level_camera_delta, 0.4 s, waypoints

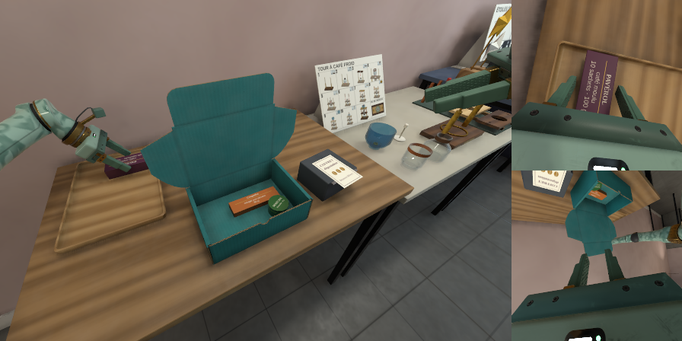R 285 130 310, -86 46 22, -25 1 -97, 30. L -415 411 505, 51 83 23, 42 0 -91, 73. Base. Head 14 42. Camera 454, 0 67 74, 100 0 0

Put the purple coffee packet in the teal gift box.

R500500500 L502507502501500500495 B500500500 E500500
